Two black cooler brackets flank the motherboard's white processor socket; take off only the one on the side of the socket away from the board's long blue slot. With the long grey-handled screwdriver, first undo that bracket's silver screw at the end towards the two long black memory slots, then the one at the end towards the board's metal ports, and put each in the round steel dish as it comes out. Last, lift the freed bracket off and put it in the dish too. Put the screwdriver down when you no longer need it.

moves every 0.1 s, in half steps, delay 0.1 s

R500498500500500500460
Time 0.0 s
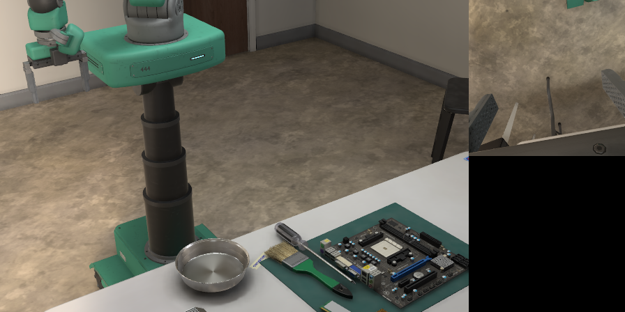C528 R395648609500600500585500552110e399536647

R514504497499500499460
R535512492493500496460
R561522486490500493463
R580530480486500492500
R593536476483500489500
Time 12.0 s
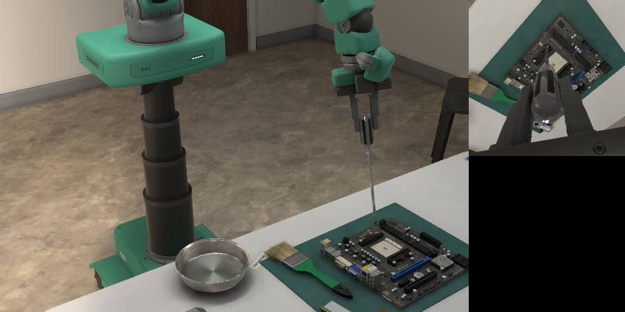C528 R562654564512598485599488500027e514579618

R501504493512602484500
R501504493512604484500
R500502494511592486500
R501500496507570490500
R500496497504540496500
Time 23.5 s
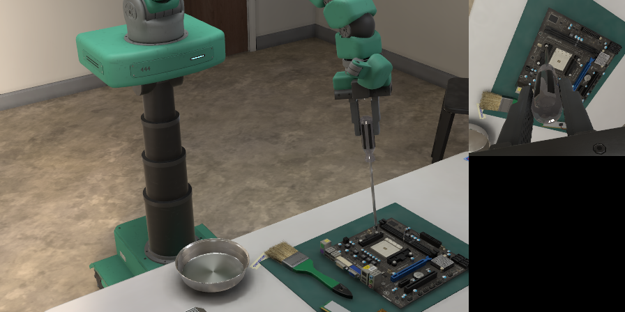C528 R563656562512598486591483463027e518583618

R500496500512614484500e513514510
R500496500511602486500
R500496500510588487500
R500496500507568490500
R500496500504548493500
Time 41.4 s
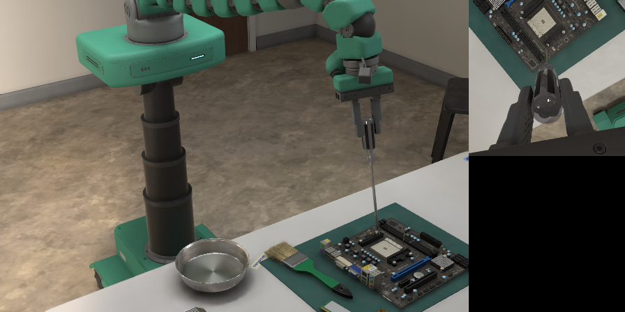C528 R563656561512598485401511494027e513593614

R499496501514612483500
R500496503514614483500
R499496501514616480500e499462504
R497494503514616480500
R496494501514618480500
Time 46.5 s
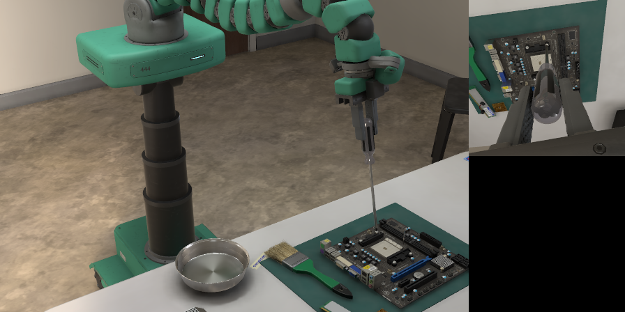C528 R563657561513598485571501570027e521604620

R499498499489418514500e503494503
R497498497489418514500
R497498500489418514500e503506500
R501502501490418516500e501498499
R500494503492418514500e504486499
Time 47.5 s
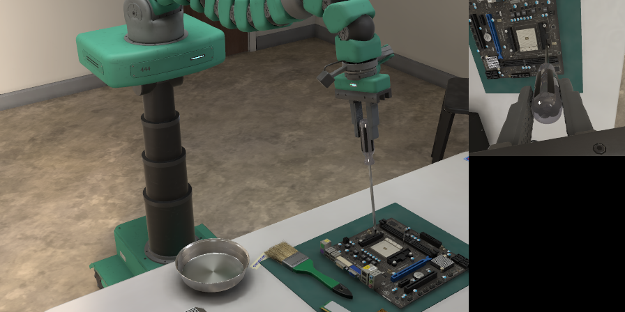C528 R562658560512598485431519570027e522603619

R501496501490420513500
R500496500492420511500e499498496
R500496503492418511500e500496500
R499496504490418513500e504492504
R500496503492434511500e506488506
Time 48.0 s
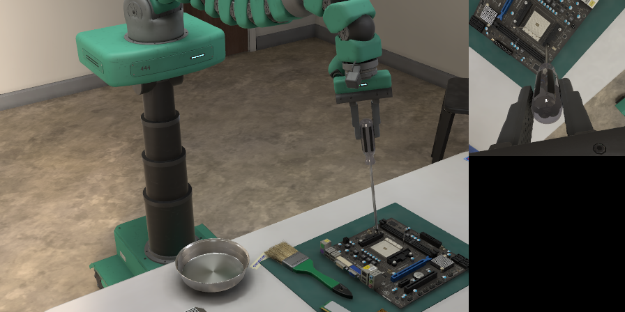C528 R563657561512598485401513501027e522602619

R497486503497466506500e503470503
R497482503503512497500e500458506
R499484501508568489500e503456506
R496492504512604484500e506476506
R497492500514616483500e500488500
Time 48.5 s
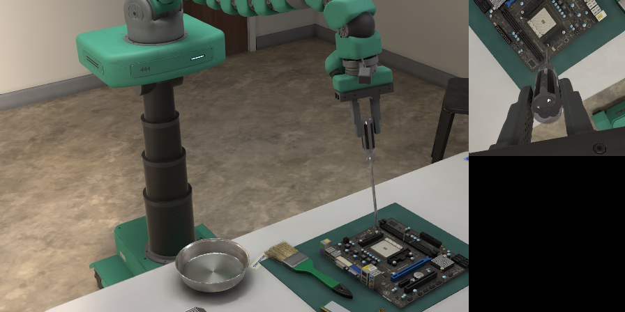C528 R563656561512598486401511493027e522595621

R499494501515616481500e500496497
R499496501514618480500e499498504
R499496501514618480500
R499498501514616480500
R499494501514616480500
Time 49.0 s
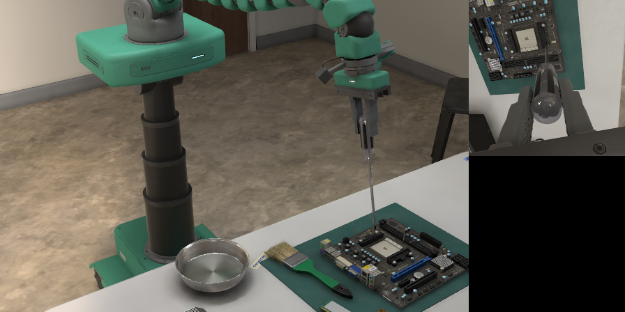C528 R562656561512598485451519585027e522593621

R497496503515618481500
R500496503514618483500
R500498503514618483500
R500496503512616481500
R499496501512614481500
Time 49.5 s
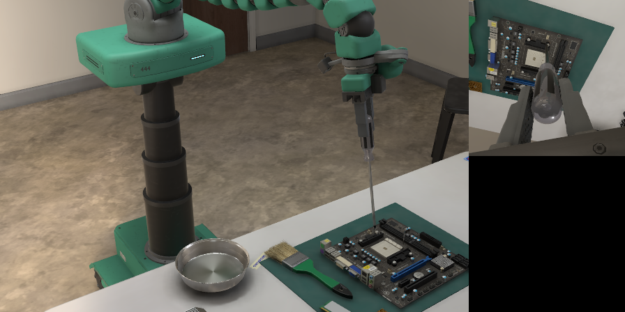C528 R562655561512598485556506583027e522593622

R500496503512612481500
R500496503512612481500
R500496503512612481500
R499496501514612483500
R500496500514612483500
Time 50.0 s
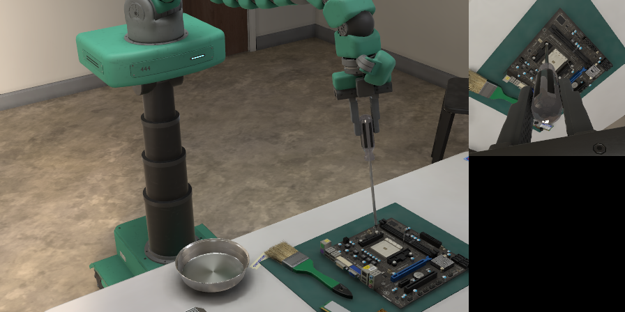C528 R563655562512598485599486492027e523593623

R500496500514612483500
R499496501514610483500
R500496503512600484500
R501496501511586486500
R500496500507568490500
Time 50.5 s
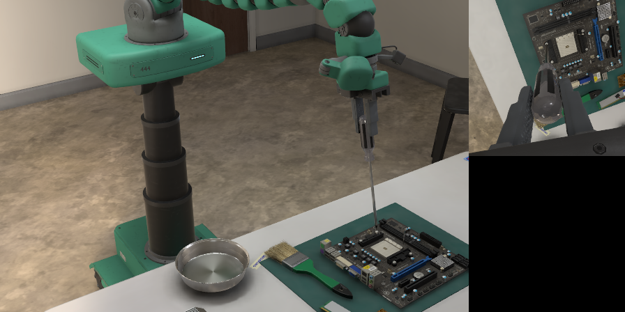C528 R563655561512598485543482411027e523593622

R499496501506548491500
R500496503504526496500
R499494501
hold
hold
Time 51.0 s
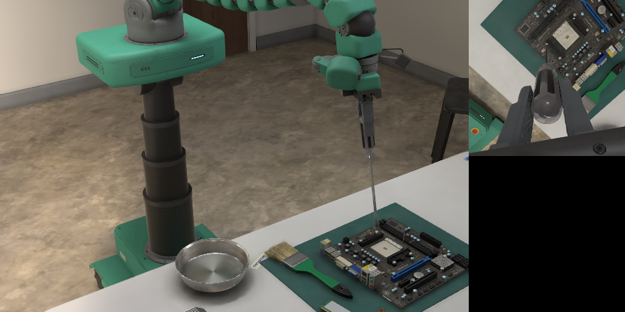C528 R563655561512598486506485401027e523593621

R497496500499500499500
hold
R497498500
R499502499
R499502499
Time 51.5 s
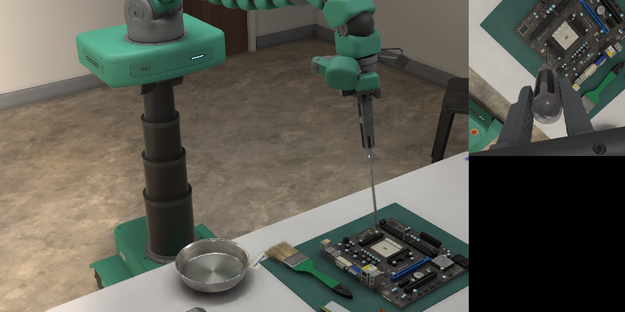C528 R563655561512598485505484401027e522593622

R499500501
R499500501
R500502500
hold
hold
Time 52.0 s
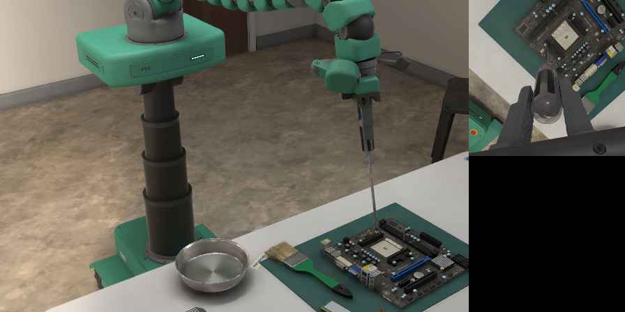C528 R562657561512598485506484401027e522594621

hold
R499500501
hold
R500498503
hold
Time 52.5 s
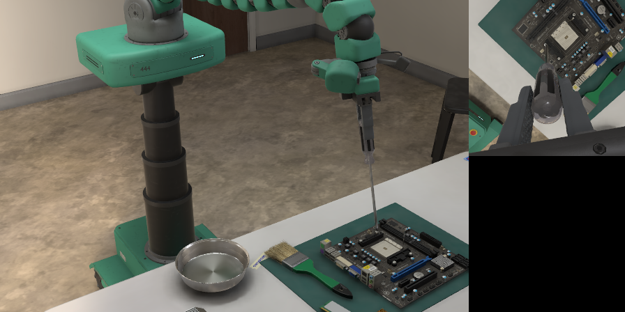C528 R562657561512598485506484401027e522594621

hold
R499500501
hold
hold
hold
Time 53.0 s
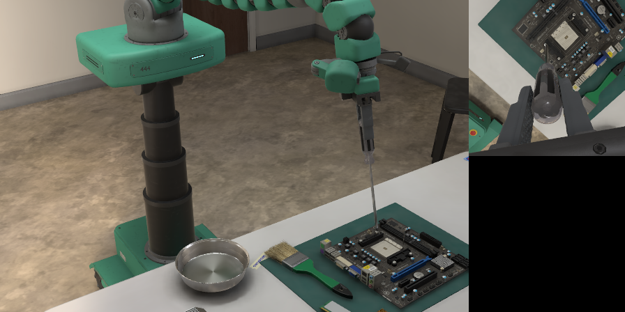C528 R562657561512598485506484401027e522594622

hold
R499498504
R499496504e499488501
hold
R497498500
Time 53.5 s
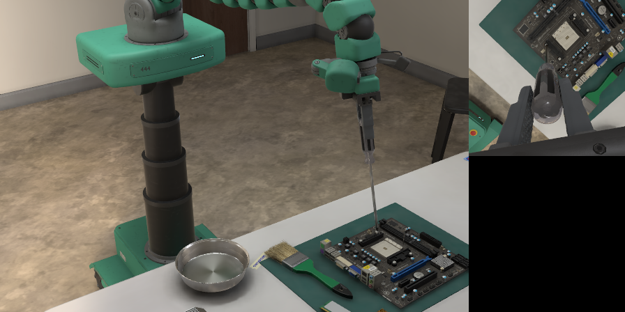C528 R563657562512598485506484401027e523593622

hold
hold
hold
R499494501
R499490501
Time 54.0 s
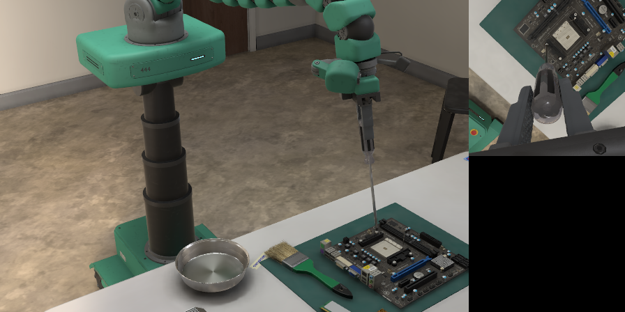C528 R563657561512598485506484401027e522592622

R497492500
R496496499
R497500497
R500502500
hold
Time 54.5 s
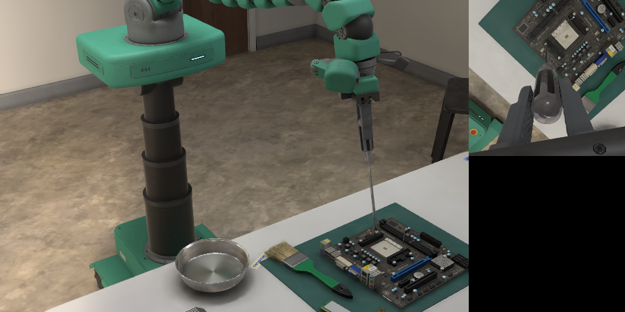C528 R562657561512598485506484401027e522592622

hold
hold
R499496501
R500494503
R501494504
R502496507
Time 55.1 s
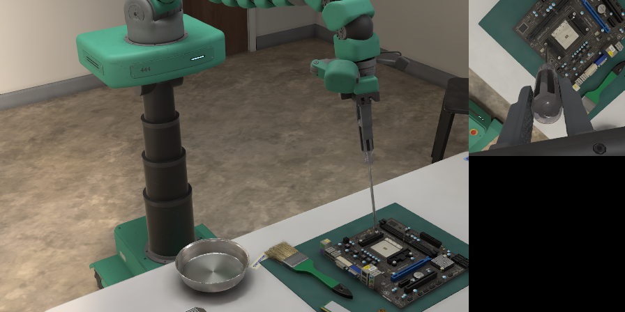C528 R562657561512598485506484401027e522592622

R501500504
R501500501
hold
R499498501
hold
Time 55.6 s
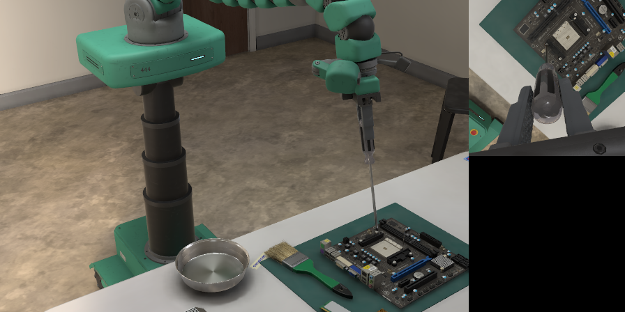C528 R563657561512598485506484401027e523592622

hold
hold
hold
R499492501
R497490503
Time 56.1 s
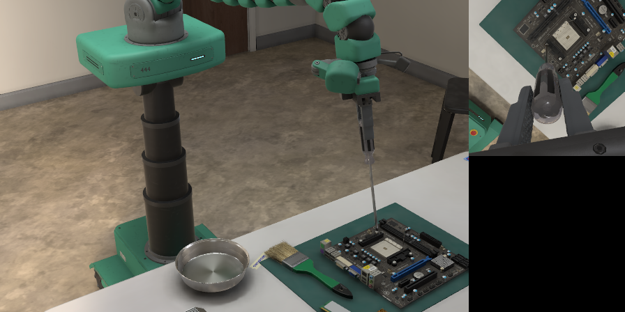C528 R563657561512598485506484401027e523592622

R496490501
R497494500
R499500499
R500502500
hold
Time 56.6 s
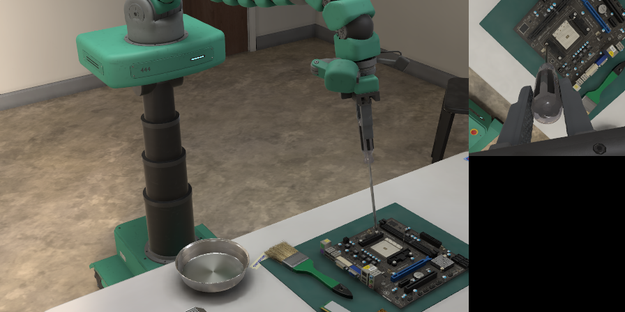C528 R562657561512598485506484401027e522592622

R499498501
hold
hold
R499492501
R499488501
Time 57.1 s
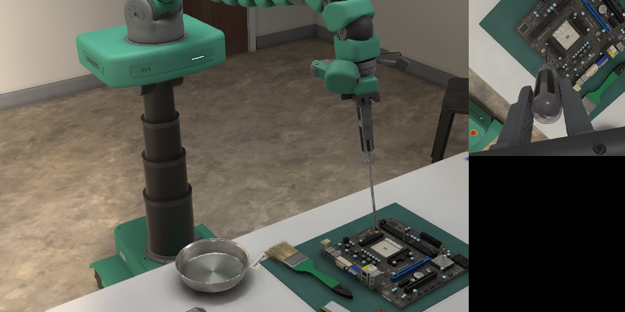C528 R562657561512598485506484401027e522592622

hold
R500496500
R501500499
R501502499
hold
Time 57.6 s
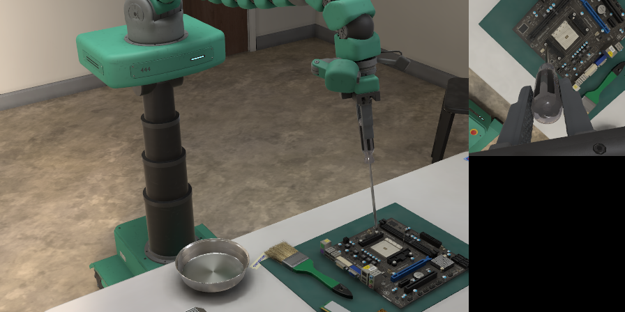C528 R563657561512598485506484401027e522592622

hold
hold
R497498503
R499496504
R499498504
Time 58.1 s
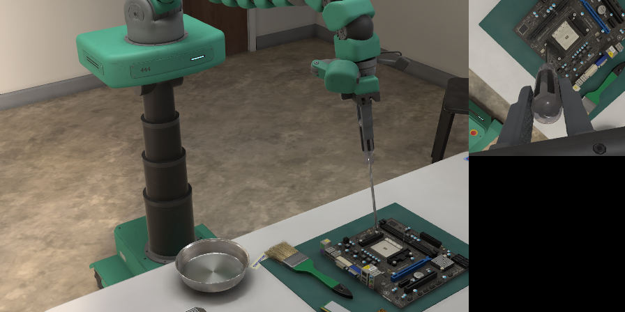C528 R562657561513598485506484401027e522592622

R500500503
hold
hold
hold
hold
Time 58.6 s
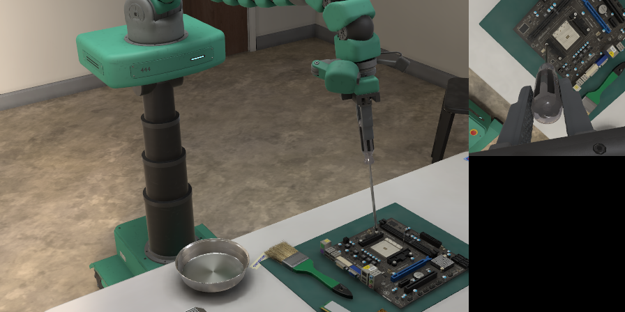C528 R562657561512598485506484401027e522592622

R500498500497486503500
R500500500496464507500
R500500500492432511500
R499502501488402516500
R499502501488388519500
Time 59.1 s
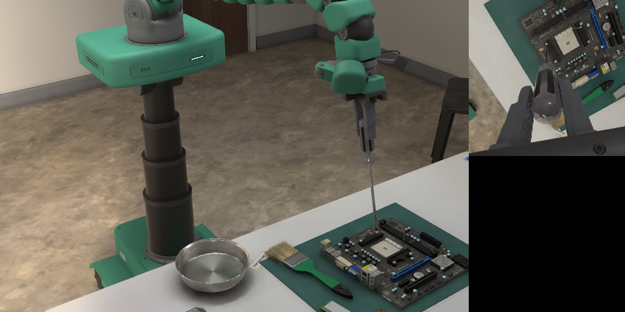C528 R563657561512598485541481411027e522590622

R499500501488386519500
R499502501488386519500
R499502501486384520500
R499500499488384521500
R497500500488386519500
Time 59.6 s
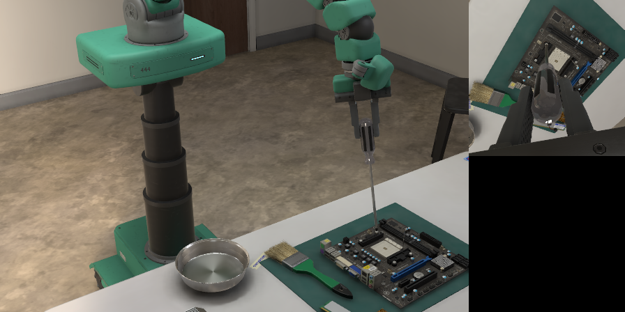C528 R563657561512598484599487497027e518583619

R497502500488386519500
R499500501486384520500
R499500501486384520500
R499500499486386520500
R499500499486386520500
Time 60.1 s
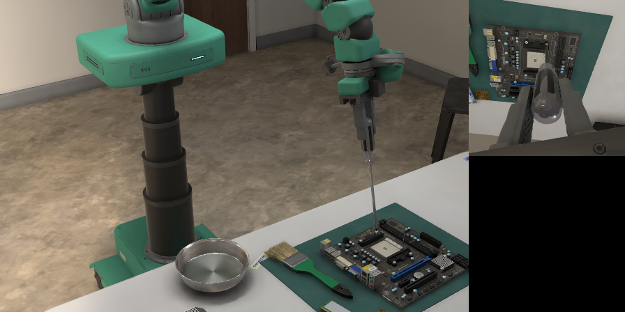C528 R562657561513598485550507586027e514584616

R500500500486386520500
R500500500485386519500
R500500500485386519500
R500500500485384519500
R500500500485384519500
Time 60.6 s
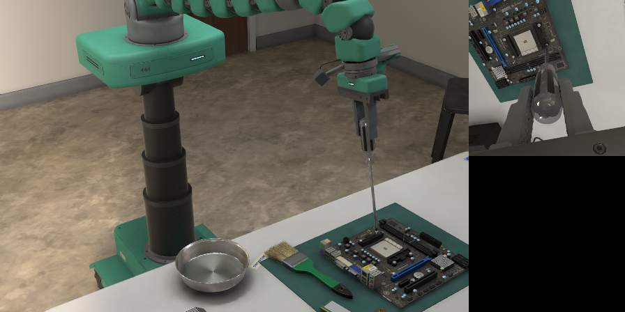C528 R563657561512598485447519583027e512594614

R500500500486386517500
R500500500486386517500
R501500501485386519500
R500498503486392517500
R499494501493432510500
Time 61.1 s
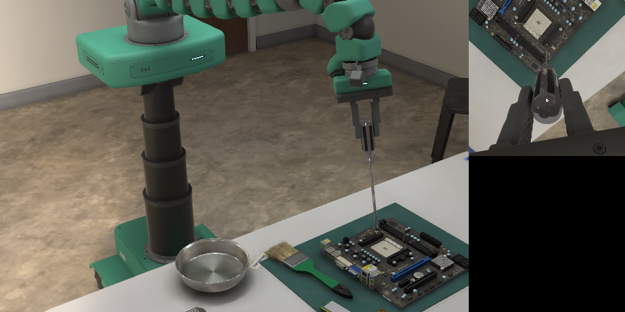C528 R563657561512598485401510491027e512594614

R499488501499484501500
R499486504504542493500e496496499
R497488503511588486500e497496497
R499494501514608483500e500498500
R499494501514612483500
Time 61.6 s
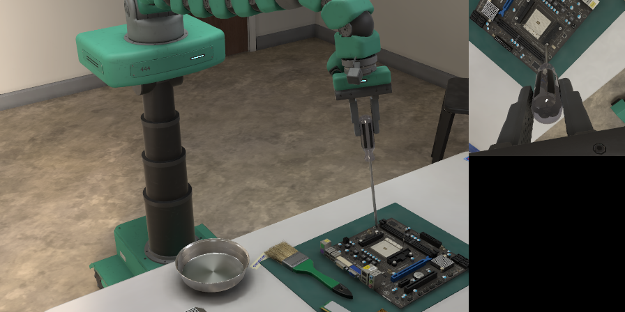C528 R562656561512598485402514515027e512593614

R499494501515612481500
R500496503515614481500e501478501
R500496500515616481500
R499494501512618481500
R499494499512618481500
